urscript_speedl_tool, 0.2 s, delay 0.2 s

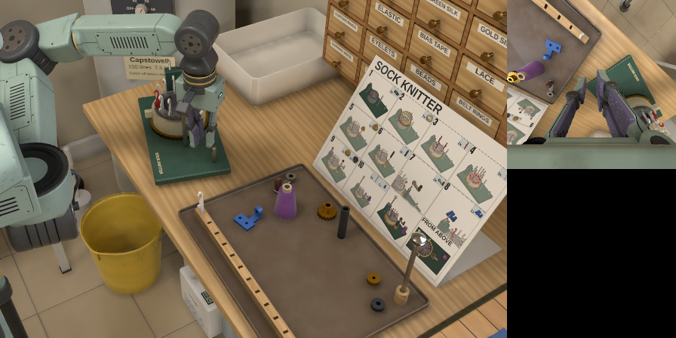R -92 840 1002, 1 100 1, -92 0 40, 17. Base. Camera 1016, 1 68 73, 100 -2 0

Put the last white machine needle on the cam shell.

speedl(in_tool([0.094, -0.072, 0.108, 0.02, -0.01, 1.02]), a=5)
rq_move(219)
set_base([0.000, 0.000, 0.00])
